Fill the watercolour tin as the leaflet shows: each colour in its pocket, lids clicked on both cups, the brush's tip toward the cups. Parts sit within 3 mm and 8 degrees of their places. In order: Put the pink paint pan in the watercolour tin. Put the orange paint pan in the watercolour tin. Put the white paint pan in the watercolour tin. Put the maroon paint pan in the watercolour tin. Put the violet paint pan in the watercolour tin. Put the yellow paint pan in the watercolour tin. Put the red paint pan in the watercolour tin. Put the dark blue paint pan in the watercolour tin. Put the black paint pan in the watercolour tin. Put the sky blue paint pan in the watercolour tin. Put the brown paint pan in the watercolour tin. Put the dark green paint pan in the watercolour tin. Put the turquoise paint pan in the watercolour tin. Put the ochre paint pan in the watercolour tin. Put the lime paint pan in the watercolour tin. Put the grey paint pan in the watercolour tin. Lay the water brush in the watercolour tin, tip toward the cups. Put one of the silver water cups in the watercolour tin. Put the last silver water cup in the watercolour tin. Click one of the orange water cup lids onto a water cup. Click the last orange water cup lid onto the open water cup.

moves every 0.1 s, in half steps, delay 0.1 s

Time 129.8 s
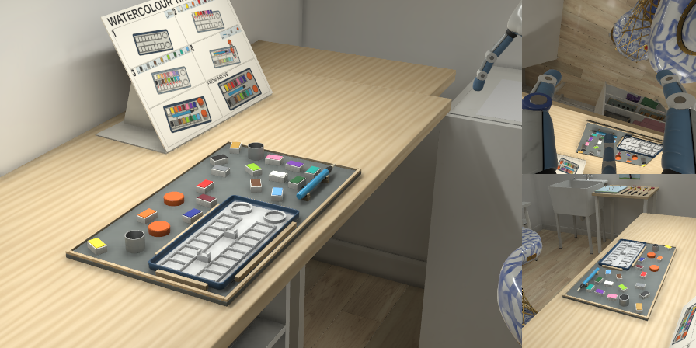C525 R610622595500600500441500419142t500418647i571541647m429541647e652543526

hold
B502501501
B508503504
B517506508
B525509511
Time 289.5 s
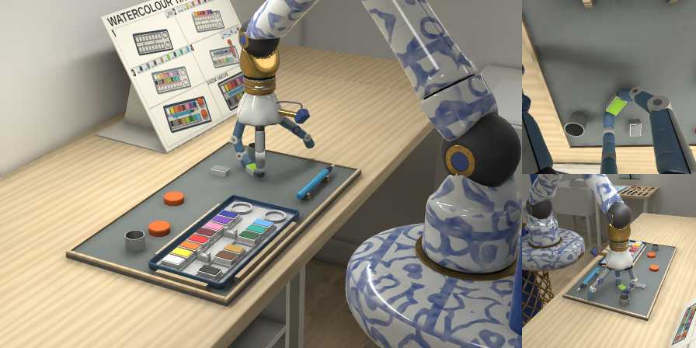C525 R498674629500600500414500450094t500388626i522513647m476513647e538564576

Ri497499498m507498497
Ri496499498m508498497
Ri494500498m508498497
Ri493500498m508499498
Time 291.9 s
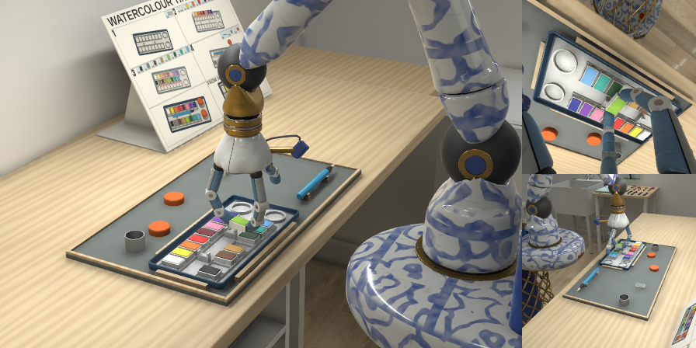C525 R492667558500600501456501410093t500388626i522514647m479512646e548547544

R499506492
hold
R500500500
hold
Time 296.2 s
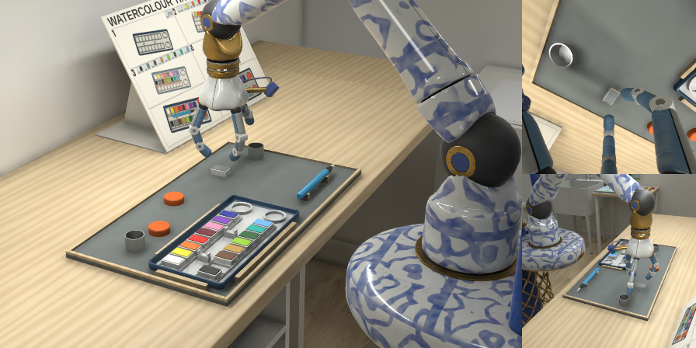C525 R481666628500600499460500408100t500388626i524515647m470517647e533568577

hold
R500500500
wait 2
R498510500
R498522500
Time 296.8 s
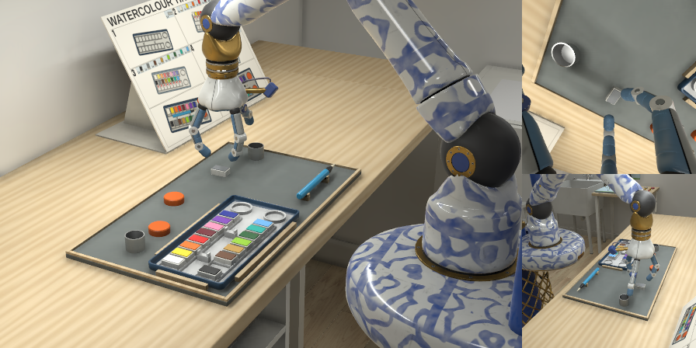C525 R481666629500600500460500409100t500388626i524515647m470517647e533568577

R498532500
R500532500
R500524500
R500514500
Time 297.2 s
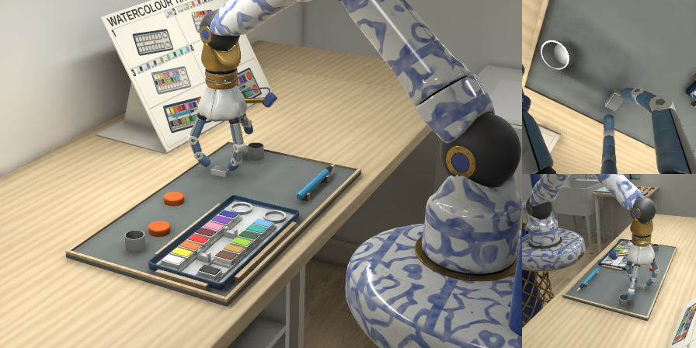C525 R480673629500600500460500409100t500388626i524515647m470517647e531571579

R500506500
hold
hold
hold
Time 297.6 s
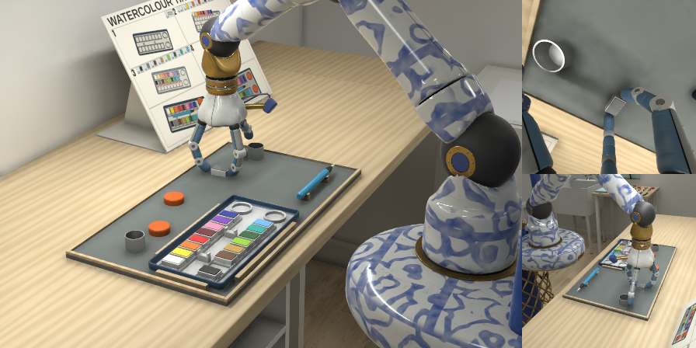C525 R480674629500600500459500409100t500388626i524515647m470517647e531571579

Ri497498500m508495500
hold
Rm507496500
Ri499499500
Ri498498499m505498499
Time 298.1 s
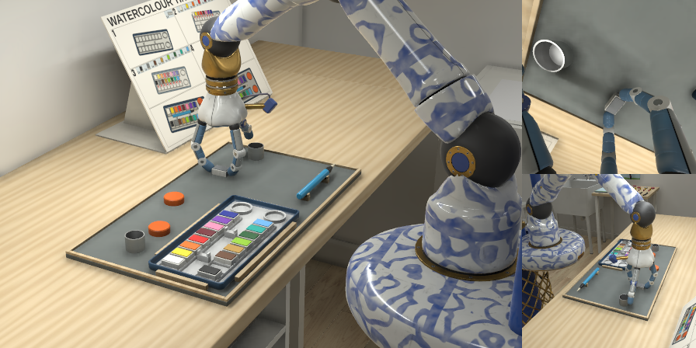C525 R480674629500600500459500409094t500388626i522513647m477513647e531571579

Ri497498499m507498498
Ri496498499m508498498
Ri494499498m508499497
Ri492500498
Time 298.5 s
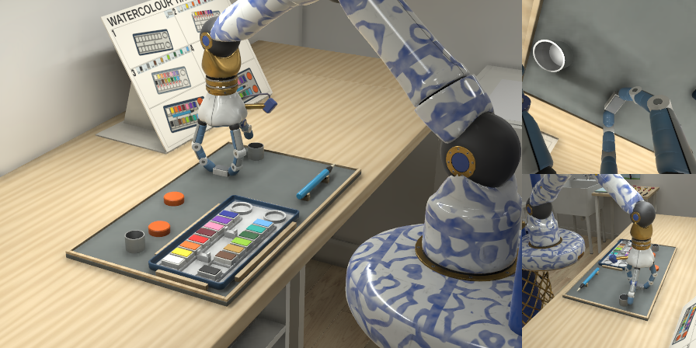C525 R480674629500600500459500409092t500388626i523512647m479511647e531571579

Ri490501498m506501497
hold
hold
R500476500
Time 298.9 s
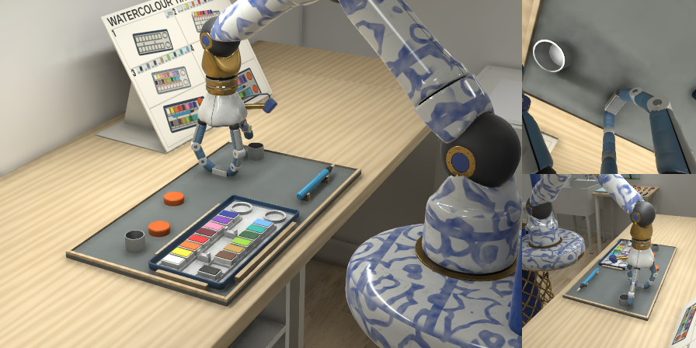C525 R480674629500600500459500409093t500388626i522513647m478513646e531571579

R501454494500502500500
R501448470
R502458439
R501474407
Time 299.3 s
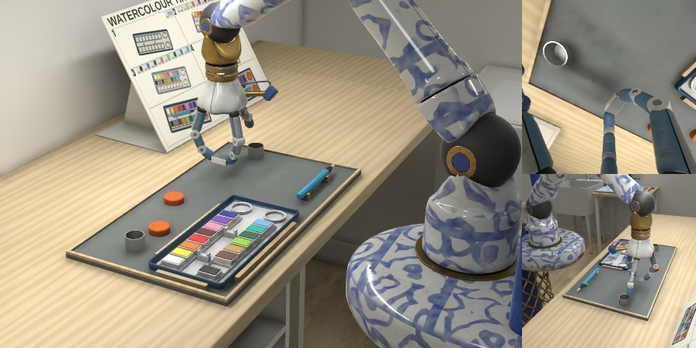C525 R480666625500600500459500409093t500388626i521513647m478513646e533567576

R503490383500502500500
R503498371
R504500367
R503500369498502500500
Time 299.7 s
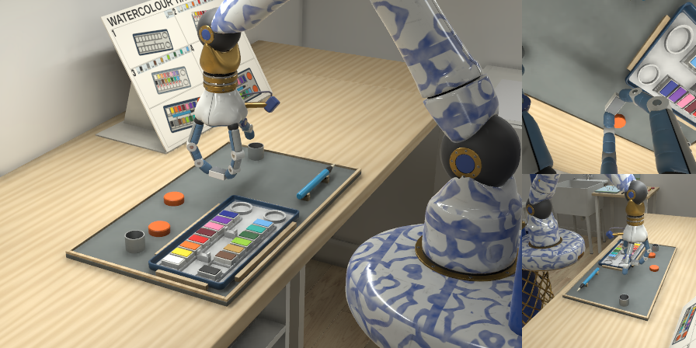C525 R481664600500600501458501409093t500388626i521513647m478513646e538557564

R503500371
R503500371
R501500368
R501500368498502500500
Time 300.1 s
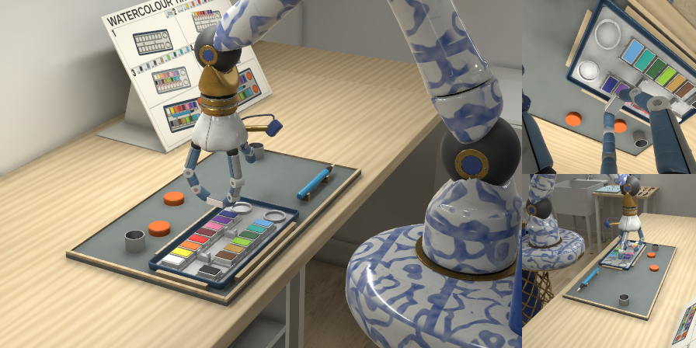C525 R482664570500600501457501410093t500388626i521513647m478513646e543550549

R503500373
R503508385
R502516401
R502522429498502500500
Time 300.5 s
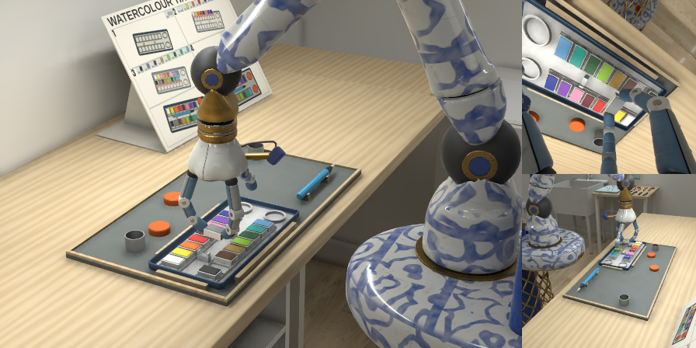C525 R483665546500600501456500410093t500388626i521513647m478513646e544549541

R500524453
R500516476
hold
R500500498
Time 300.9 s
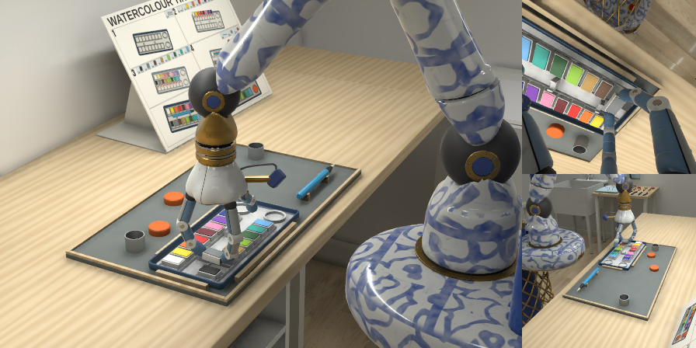C525 R483669539500600500455500411093t500388626i522513647m478513646e542549539

hold
hold
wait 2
R502500500
R504502501
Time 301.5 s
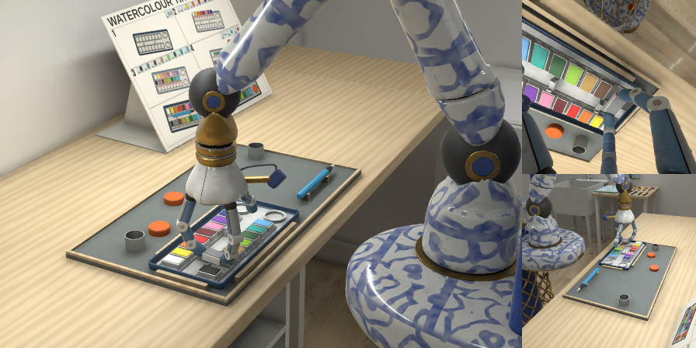C525 R483669539500600500455500411093t500388626i522513647m478513646e542549539

R506504501
R504506501
R502508500500498500500
R500510500
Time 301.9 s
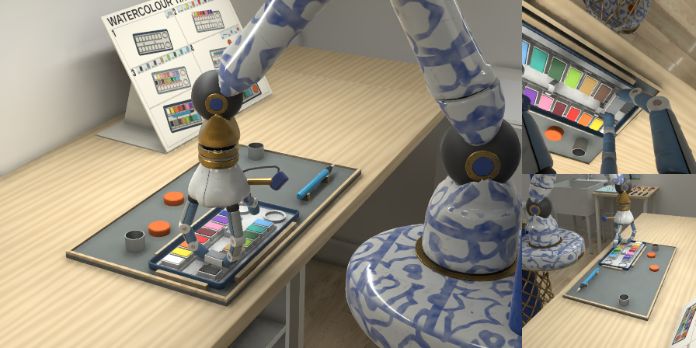C525 R484670539500600500456500410093t500388626i522513647m478513646e542550539

R500510500
R500508500
hold
hold
